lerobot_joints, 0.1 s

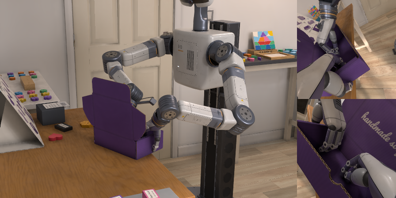R joints 79 7 -101 86 33 -46 67, 574 156 834, 17 14 -98, 77 60 22, 0, tips 15 56 121, 26 48 122, 4 44 121, -12 51 121, -27 53 110. L joints 33 43 -19 89 82 -89 -58, 532 286 841, 0 0 -100, -23 97 0, 28, tips 16 -31 123, 21 -76 125, 4 -72 125, -12 -72 122, -28 -74 109. Torso joints 649. Base. Camera 1378 1544 1493, -53 -80 -28, -83 55 0
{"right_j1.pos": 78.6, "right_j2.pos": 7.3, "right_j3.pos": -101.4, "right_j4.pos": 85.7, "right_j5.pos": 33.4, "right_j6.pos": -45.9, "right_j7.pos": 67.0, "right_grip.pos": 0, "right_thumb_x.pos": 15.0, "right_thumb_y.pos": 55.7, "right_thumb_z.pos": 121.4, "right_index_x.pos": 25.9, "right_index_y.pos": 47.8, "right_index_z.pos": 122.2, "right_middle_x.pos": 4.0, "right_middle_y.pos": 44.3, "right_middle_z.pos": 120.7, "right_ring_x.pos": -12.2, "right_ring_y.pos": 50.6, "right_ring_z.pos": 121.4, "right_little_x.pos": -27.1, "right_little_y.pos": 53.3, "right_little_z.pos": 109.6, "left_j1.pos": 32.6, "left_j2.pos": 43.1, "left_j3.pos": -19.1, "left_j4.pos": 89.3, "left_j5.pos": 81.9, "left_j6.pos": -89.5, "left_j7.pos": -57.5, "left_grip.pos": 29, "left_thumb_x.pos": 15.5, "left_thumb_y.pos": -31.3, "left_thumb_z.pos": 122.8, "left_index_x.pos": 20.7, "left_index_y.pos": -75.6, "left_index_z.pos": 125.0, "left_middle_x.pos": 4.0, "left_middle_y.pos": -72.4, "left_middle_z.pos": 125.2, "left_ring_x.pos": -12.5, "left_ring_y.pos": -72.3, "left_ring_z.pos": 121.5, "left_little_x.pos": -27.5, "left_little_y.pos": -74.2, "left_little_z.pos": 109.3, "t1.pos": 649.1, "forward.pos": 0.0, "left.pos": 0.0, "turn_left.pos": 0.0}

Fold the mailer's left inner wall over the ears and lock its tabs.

{"right_j1.pos": 78.2, "right_j2.pos": 7.0, "right_j3.pos": -101.8, "right_j4.pos": 85.0, "right_j5.pos": 33.5, "right_j6.pos": -45.7, "right_j7.pos": 66.7, "right_grip.pos": 0, "right_thumb_x.pos": 7.9, "right_thumb_y.pos": 44.2, "right_thumb_z.pos": 124.4, "right_index_x.pos": 28.1, "right_index_y.pos": 51.8, "right_index_z.pos": 124.1, "right_middle_x.pos": 2.8, "right_middle_y.pos": 51.9, "right_middle_z.pos": 124.7, "right_ring_x.pos": -12.2, "right_ring_y.pos": 50.7, "right_ring_z.pos": 121.4, "right_little_x.pos": -27.1, "right_little_y.pos": 53.3, "right_little_z.pos": 109.6, "left_j1.pos": 32.9, "left_j2.pos": 43.1, "left_j3.pos": -19.2, "left_j4.pos": 89.0, "left_j5.pos": 82.0, "left_j6.pos": -89.7, "left_j7.pos": -57.9, "left_grip.pos": 8, "left_thumb_x.pos": 16.5, "left_thumb_y.pos": -39.3, "left_thumb_z.pos": 120.8, "left_index_x.pos": 20.7, "left_index_y.pos": -70.6, "left_index_z.pos": 125.0, "left_middle_x.pos": 4.1, "left_middle_y.pos": -65.5, "left_middle_z.pos": 123.3, "left_ring_x.pos": -12.5, "left_ring_y.pos": -69.2, "left_ring_z.pos": 121.5, "left_little_x.pos": -27.5, "left_little_y.pos": -71.2, "left_little_z.pos": 109.3, "t1.pos": 648.7, "forward.pos": 0.0, "left.pos": 0.0, "turn_left.pos": 0.0}
